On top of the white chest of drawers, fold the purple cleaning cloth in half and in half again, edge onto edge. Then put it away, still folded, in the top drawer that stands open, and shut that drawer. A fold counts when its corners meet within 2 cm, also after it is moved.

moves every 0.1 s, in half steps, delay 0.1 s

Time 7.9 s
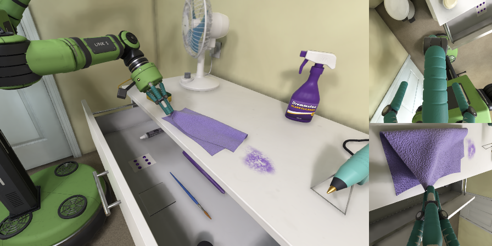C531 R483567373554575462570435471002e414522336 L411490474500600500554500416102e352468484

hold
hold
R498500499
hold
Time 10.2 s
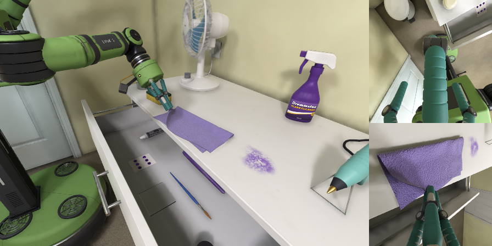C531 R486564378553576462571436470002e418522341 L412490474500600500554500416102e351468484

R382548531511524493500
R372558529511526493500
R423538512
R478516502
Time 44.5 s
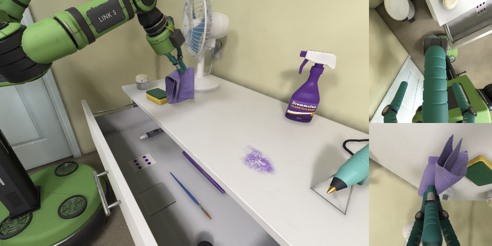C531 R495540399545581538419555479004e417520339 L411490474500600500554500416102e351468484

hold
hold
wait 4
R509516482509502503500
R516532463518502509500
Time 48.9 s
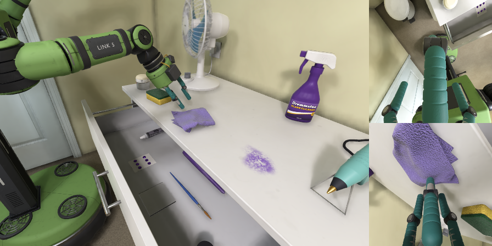C531 R496565389554583516421556476035e414524335 L411490474500600500554500416102e351468484

R507536505
R502526501502500501492
R500516500
R496516499499500502485
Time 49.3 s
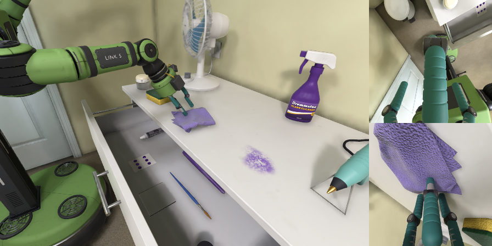C531 R499573391554583517421556475035e415526337 L411490474500600500554500416102e352468484

R496516499499500502500
R494514498499500502492
R494514498
R494512498501500503495
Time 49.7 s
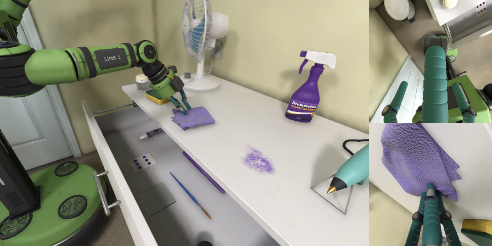C531 R499574391554583517421556475010e415526336 L411490474500600500554500416102e352468484

R494512498499500502495
R494512498
R496510499499500502500
R496508499
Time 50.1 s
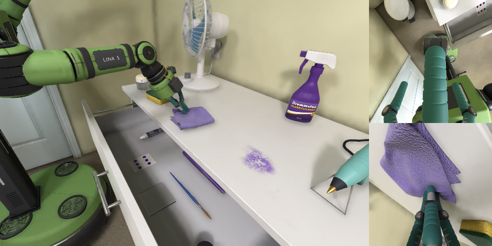C531 R498574390554582517422557475004e414526336 L411490474500600500554500416102e352468484

R498508499501500503490
R498508499
hold
hold
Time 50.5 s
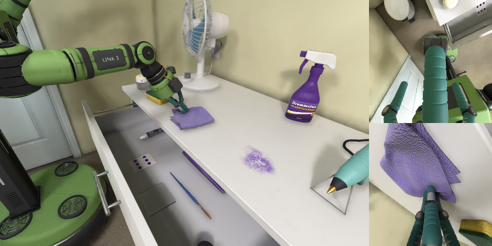C531 R498574390554582517422557475004e414526335 L411490474500600500554500416102e352468484

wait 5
R496496499
R494482498
R496466494499500502500
R500452489
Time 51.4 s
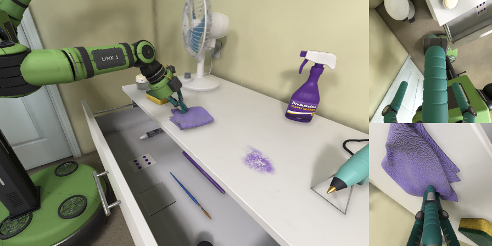C531 R497573390554583517421556475004e414526335 L411490474500600500554500416102e352468484

R503442486
R504442482
R505458487
R503480493
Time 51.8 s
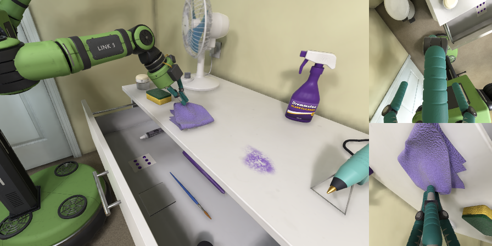C531 R498563388553583517421556475004e413524334 L411490474500600500554500416102e352468484

hold
hold
hold
hold
hold
hold
R500500500
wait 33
R500520506496500499500
R499542515493500497500
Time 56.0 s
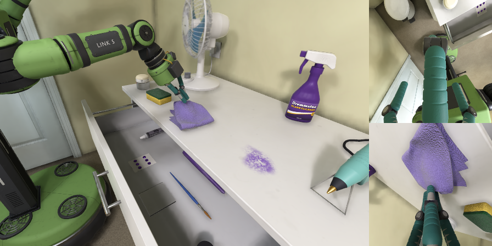C531 R498562387553583517421556475004e413524334 L411490474500600500554500416102e352468484

R497558518489500496500
R497556518491500497500
R498546512
R500534506496500499510
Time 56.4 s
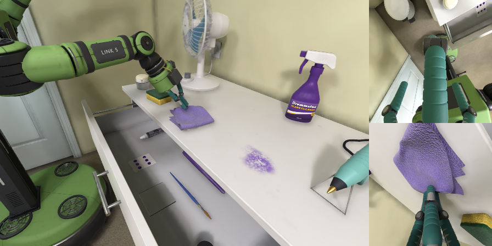C531 R498570390555583513422556472004e414526336 L412490474500600500554500416102e352468484

R500520504
R501506509498500499519
R501500513
R501502515501500503514
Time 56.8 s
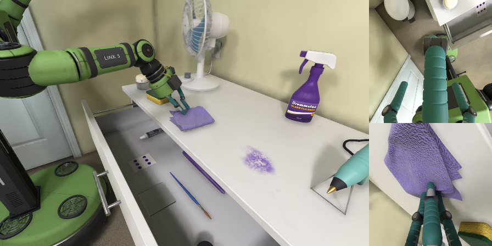C531 R498574391556582511423557471022e415527337 L411490474500600500554500416102e352468484

R503500516
R501496515499500502507
R503476510
R501456498500504500510
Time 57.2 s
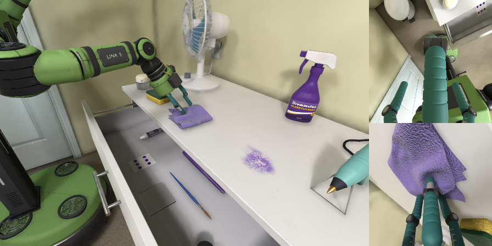C531 R498573394555583511422556471040e416527338 L411490474500600500554500416102e352468484

R501440468504516500500
R498440437508528501510
R498444414512538502500
R497452411512540502500
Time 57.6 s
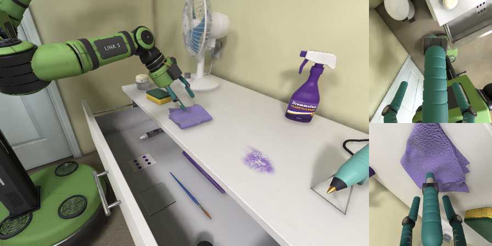C531 R498565390556582509420556478060e415525337 L411490474500600500554500416102e352468484

R498468437507528503500
R499484468
R500496494500504500500
hold
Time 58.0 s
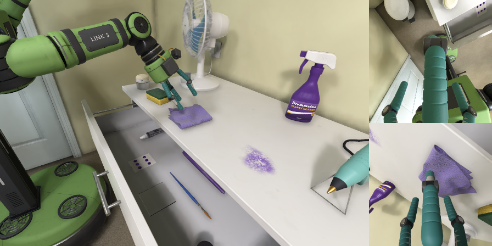C531 R497558378556583503417556496060e412523333 L411490474500600500554500416102e352468484

hold
hold
R509510503500514500500
R521520508500530500500e526502529
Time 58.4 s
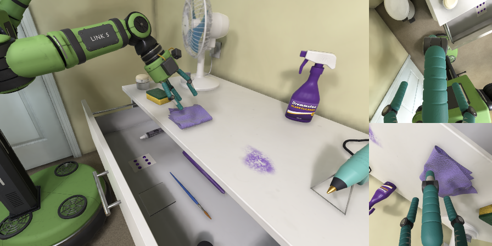C531 R497558378556583502417556496060e412523333 L411490474500600500554500416102e352468484

R527528512500542500500e536508546
R531528514500544500500
R527532512500544500500
R526534512500542500500
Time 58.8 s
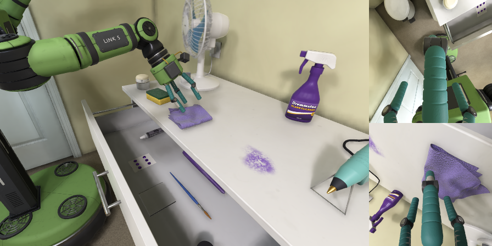C531 R501562379555583491418556513060e417524339 L412490474500600500554500416102e351468484

R520540510500534500500
R512544507500522500500
R506542502
R502532501
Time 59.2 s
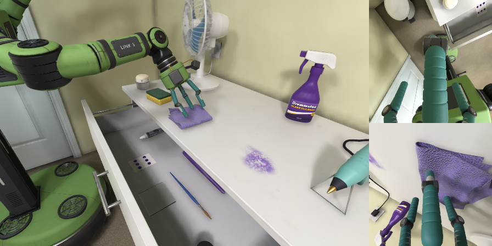C531 R505569381552583480423556531060e422527348 L411490474500600500554500416102e351468484

hold
R500506500500498500500
R498504499498486499500
R496504499500470500500
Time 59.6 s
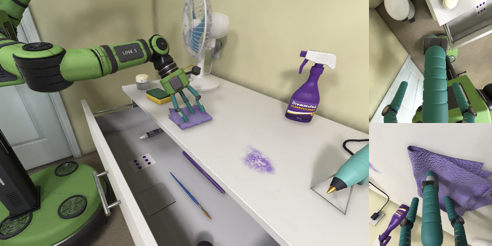C531 R505572381552583479423556532060e422529348 L411490474500600500554500416102e351468484

R494504498500458500500
R492504499500454500500
R492504499500454500500
R492504499500454500500
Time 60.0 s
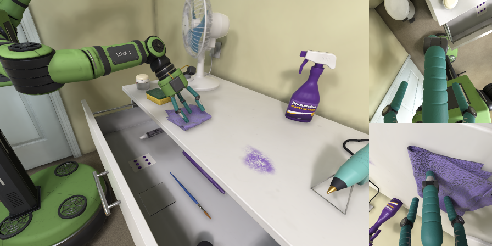C531 R505572381555583490419556516060e419528343 L411490474500600500554500416102e351468484

R492504499499454502500
R493504497499454502500
R492504499500454500500
R493504497500454500500
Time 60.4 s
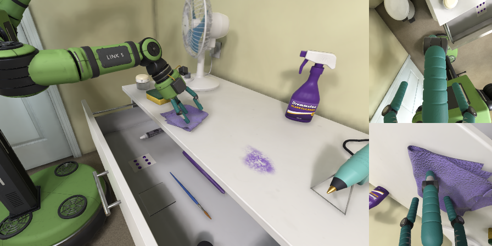C531 R503572381556583505417556493060e415527337 L411490474500600500554500416102e351468484

R492504499500454500500
R492504499500454500500
R492504499500454500500
R490504498500454500500
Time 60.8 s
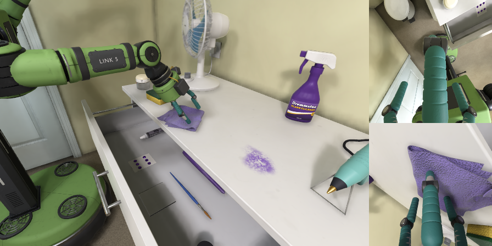C531 R502572381553583519422556472060e412526333 L411490474500600500554500416102e351468484

R490504498500454500500
R488504498500454500500
R490504498500454500500
R488504498499454502500
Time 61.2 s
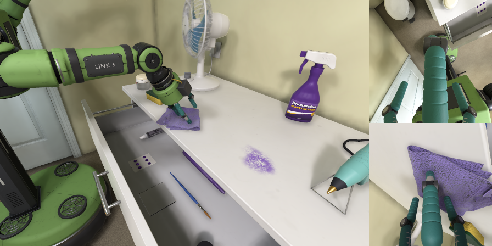C531 R500572381546583533433556452060e411525332 L411490474500600500554500416102e351468484

R490504498499454502500
R488504498500454500500
R488504498500454500500
R488504498500456500500e513500516
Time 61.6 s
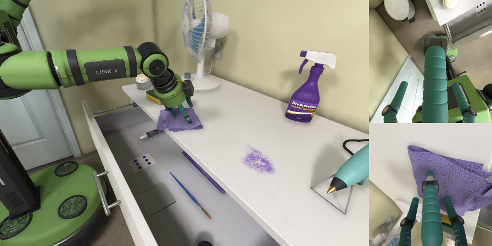C531 R498572380537583542445556438060e412526333 L411490474500600500554500416102e351468484

R492502499500468500500
R496494500500482500488
R497472497
R497448486500502500468
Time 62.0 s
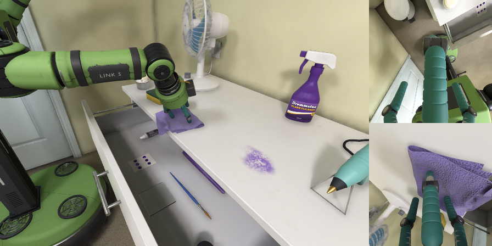C531 R496572380526583550461556427056e414526335 L411490474500600500554500416102e351468484

R488440453500510500500
R475454418500520500462
R467468387500526500500
R466478385500526500500
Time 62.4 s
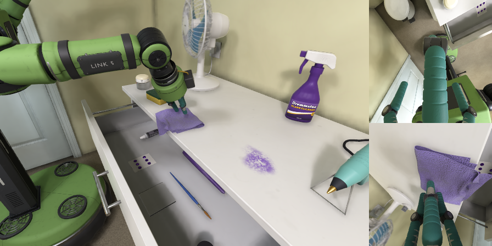C531 R495564374528583548458556428014e410523331 L411490474500600500554500416102e351468484

R475486418500518500500
R487494461
hold
hold
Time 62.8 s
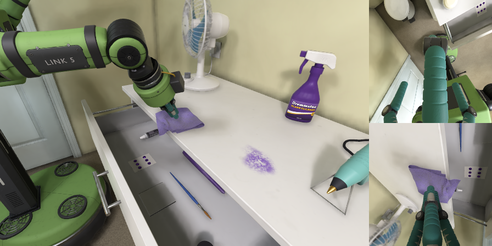C531 R490561358534583545450556434002e401519323 L411490474500600500554500416102e351468484

hold
R500514523
R500528545
R499544559
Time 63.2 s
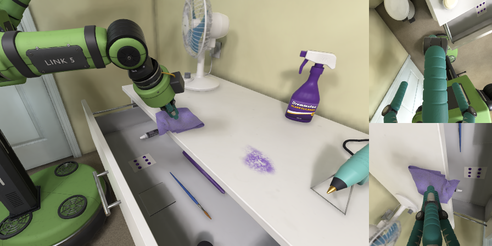C531 R490561359534583545450556434002e401520323 L411490474500600500554500416102e351468484

R500546551
R496544528
R491538507
R485526490
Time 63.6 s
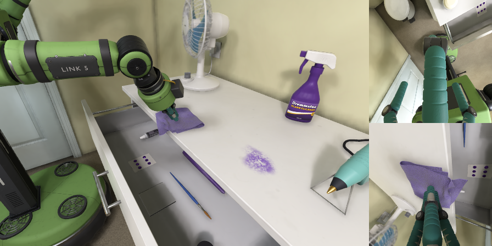C531 R490568367534583544450556434002e403521324 L412490474500600500554500416102e351468484

R479518482
R478510479
R478508479
R479510477
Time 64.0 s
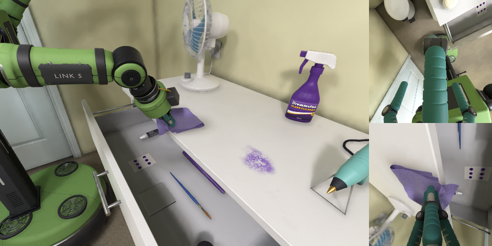C531 R487573366534583545450556434002e400520322 L411490474500600500554500416102e351468484

R481514478
R481516476
R482518478
R482520480
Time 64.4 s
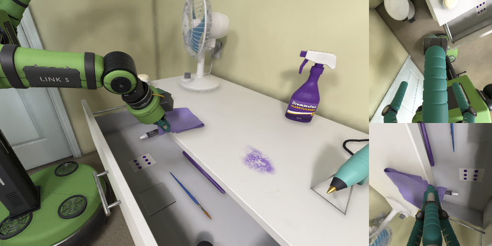C531 R484575362534583545450556434002e397518320 L411490474500600500554500416102e351468484

R481520482502502501500
R472514477507506503500e474496484
R465508474514514507514e462488482
R467502479527528512500e460488481
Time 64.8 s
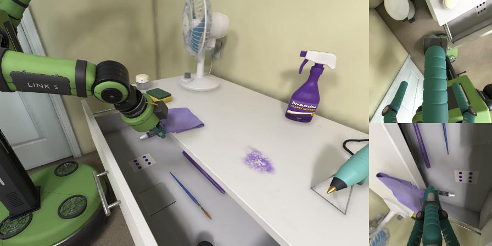C531 R480578358534582545449557435002e393516318 L411490474500600500554500416102e351468484

R477502487539540517526e471494485
R489500494546546519500e476498489
R498498499550548521521
R502498501550548521500
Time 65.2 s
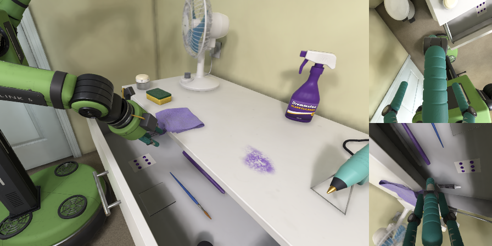C531 R475579355538575554433562459032e388515315 L411490474500600500554500416102e351468484

R504498501550550521521
R504498501550550521500e475524486
R504496501550550521522
R503496503551548519500e466540483
